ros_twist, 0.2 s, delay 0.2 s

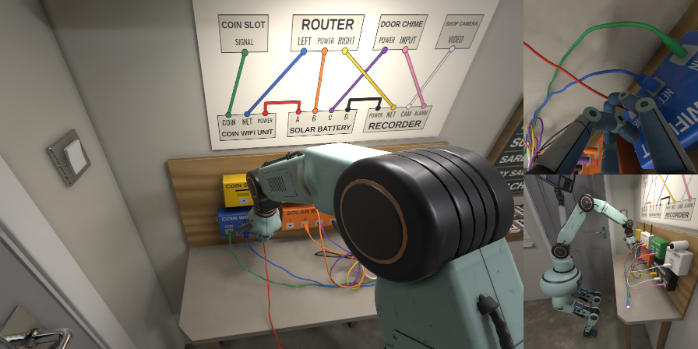R 545 130 870, 19 -1 -98, 98 0 19, 12, tips 0 29 102, 7 1 144, -6 1 144. Base. Head -8 34. Camera 68 198 1428, 82 -11 -56, -13 -99 0

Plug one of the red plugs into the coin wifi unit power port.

twist: {linear: {x: 0.004, y: 0.001, z: 0.001}, angular: {x: 0.00, y: -0.04, z: 0.02}}
gripper: {position: 0.019}
thumb: {thumb_x: 0.000, thumb_y: 0.000, thumb_z: 0.000}
index: {index_x: -0.027, index_y: 0.005, index_z: -0.016}
middle: {middle_x: 0.025, middle_y: 0.008, middle_z: -0.015}
cmd_vel: {linear: {x: 0.000, y: 0.000}, angular: {z: 0.00}}
head: {pan: 0.00, tilt: 0.00}
